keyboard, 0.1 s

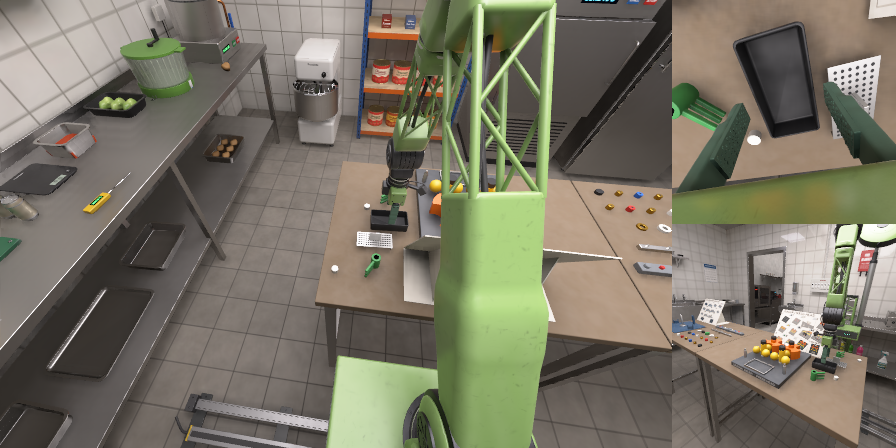R 191 707 648, 0 100 0, -8 0 -100, 80. Base. Camera 772, 0 77 64, 100 0 0

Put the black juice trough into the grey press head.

> f9 z5
